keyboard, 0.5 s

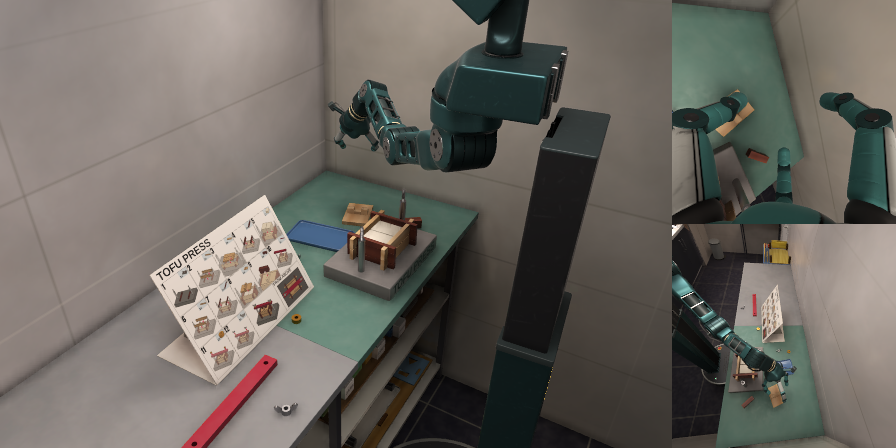R 70 715 1684, 15 75 65, 93 -33 18, 95, tips 0 -56 153, 48 28 153, -49 28 153. Base. Camera 1001, 0 53 85, 100 1 0

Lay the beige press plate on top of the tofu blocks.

> f54
